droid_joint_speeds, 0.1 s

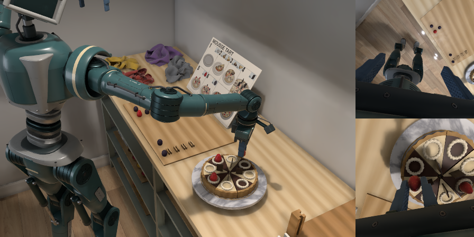R joints 84 108 -99 74 -84 77 -127, 204 -712 133, -1 1 -100, -100 -4 1, 24. L joints 150 6 -109 75 -30 98 -117, 352 -18 520, 0 0 -100, 0 -100 0, 110. Torso joints 487. Base. Camera -751 -914 928, 74 36 -57, 43 -90 0

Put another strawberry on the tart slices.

[-0.03, -0.10, -0.21, -0.23, 0.15, -0.20, -0.17, 0.79, 0.00, 0.00, 0.00, 0.00, 0.00, 0.00, 0.00, 0.00, 0.000, 0.000, 0.000, 0.00]
